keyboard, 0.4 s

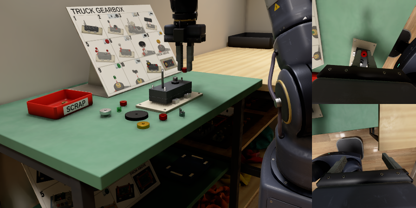R 383 46 947, 0 100 0, 62 0 78, 110. L 80 176 896, 0 100 0, 88 0 -47, 18. Camera 263, -1 31 95, 100 3 0

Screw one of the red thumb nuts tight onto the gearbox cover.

L> a9 f8 s12 x10
